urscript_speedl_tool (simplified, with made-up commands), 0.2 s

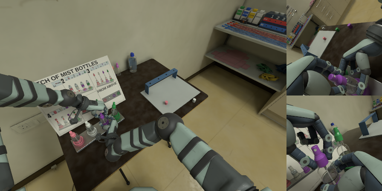R -214 605 359, -79 25 55, 57 0 82, 26, tips 12 19 105, 21 57 105, 5 58 105, -8 37 46. L -214 558 360, -1 100 1, -91 0 -42, 13, tips 13 -25 104, 20 -53 105, 5 -48 105, -8 -36 48. Base. Head 0 48. Camera 659, 0 75 67, 100 0 0

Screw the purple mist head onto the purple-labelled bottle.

right: speedl(in_tool([0.000, 0.000, 0.000, 0.00, 0.00, 0.00]), a=5)
right: rq_move(221)
right: set_thumb([0.000, 0.000, 0.000])
right: set_index([0.000, 0.000, 0.000])
right: set_middle([0.000, 0.000, 0.000])
right: set_ring([0.000, 0.000, 0.000])
left: speedl(in_tool([0.002, -0.001, 0.001, 0.02, 0.00, 0.86]), a=5)
left: rq_move(255)
left: set_thumb([0.000, 0.000, 0.000])
left: set_index([0.000, 0.000, 0.000])
left: set_middle([0.000, 0.000, 0.000])
left: set_ring([0.000, 0.000, 0.000])
set_base([0.000, 0.000, 0.00])
set_head([0.00, 0.00])
